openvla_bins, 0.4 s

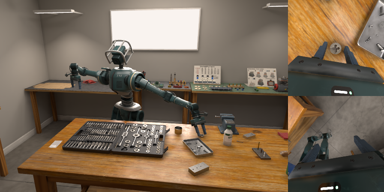R -679 -89 2076, 1 96 29, -80 -16 58, 110. L 438 286 1564, 26 95 -18, -85 14 -50, 54. Base. Camera 756, -1 -96 -29

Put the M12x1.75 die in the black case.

128 128 128 128 128 128 255 128 128 128 128 128 128 62 128 128 128
